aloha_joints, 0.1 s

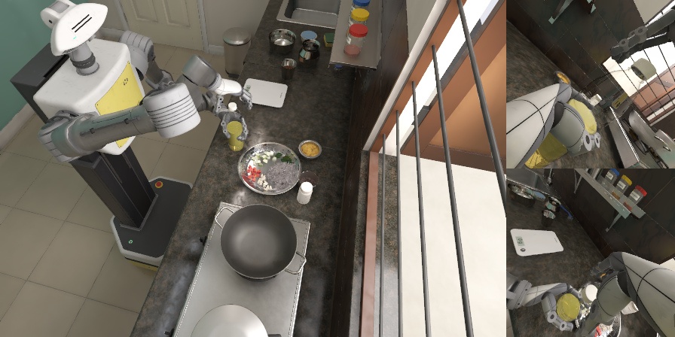R joints 117 24 -96 126 60 -62 108, 447 183 248, 0 -1 -100, 85 53 -1, 104, tips 9 -10 133, 24 108 136, 7 112 136, -12 113 132. L joints -17 32 -21 137 36 -21 76, 460 147 116, 26 -96 -10, -96 -26 1, 40, tips 15 -28 132, 25 -98 138, 7 -69 136, -12 -81 131. Torso joints 743. Camera 731 -633 1094, -13 54 -83, 97 24 1
[-0.294, 0.567, -0.361, 2.383, 0.621, -0.370, 1.328, 0.38, 0.015, -0.028, 0.132, 0.025, -0.098, 0.138, 0.007, -0.069, 0.136, -0.012, -0.081, 0.131, 2.042, 0.426, -1.680, 2.197, 1.048, -1.081, 1.881, 1.00, 0.009, -0.010, 0.133, 0.024, 0.108, 0.136, 0.007, 0.112, 0.136, -0.012, 0.113, 0.132, 0.743]

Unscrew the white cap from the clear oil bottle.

[-0.295, 0.574, -0.366, 2.374, 0.628, -0.352, 1.319, 0.24, 0.010, -0.049, 0.127, 0.025, -0.090, 0.139, 0.007, -0.061, 0.134, -0.012, -0.082, 0.131, 2.043, 0.423, -1.679, 2.193, 1.051, -1.081, 1.879, 0.90, 0.010, -0.003, 0.134, 0.025, 0.108, 0.136, 0.007, 0.108, 0.135, -0.012, 0.108, 0.132, 0.742]
